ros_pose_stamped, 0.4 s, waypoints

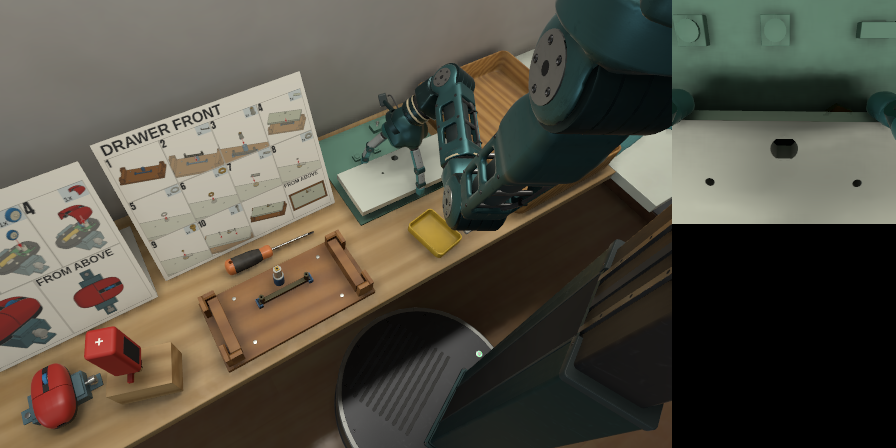R 344 -258 43, 1 -1 -100, -83 -55 0, 142, tips 0 -74 154, 61 35 156, -81 46 148. Base. Camera 103 384 831, 28 -45 -85, -82 -57 3
pose: {position: {x: 0.3437, y: -0.2581, z: 0.0426}, orientation: {x: 0.881, y: -0.473, z: 0.005, w: 0.001}}
gripper: {position: 0.1418}
thumb: {thumb_x: 0.0000, thumb_y: -0.0744, thumb_z: 0.1542}
index: {index_x: 0.0608, index_y: 0.0351, index_z: 0.1555}
middle: {middle_x: -0.0805, middle_y: 0.0465, middle_z: 0.1476}
base: {forward: 0.0000, left: 0.0000, turn_left: 0.000}

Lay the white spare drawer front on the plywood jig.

pose: {position: {x: 0.3427, y: -0.2572, z: 0.0445}, orientation: {x: 0.881, y: -0.473, z: -0.001, w: 0.001}}
gripper: {position: 0.1260}
thumb: {thumb_x: 0.0000, thumb_y: -0.0692, thumb_z: 0.1556}
index: {index_x: 0.0419, index_y: 0.0246, index_z: 0.1576}
middle: {middle_x: -0.0523, middle_y: 0.0300, middle_z: 0.1571}
base: {forward: 0.0001, left: 0.0000, turn_left: 0.001}
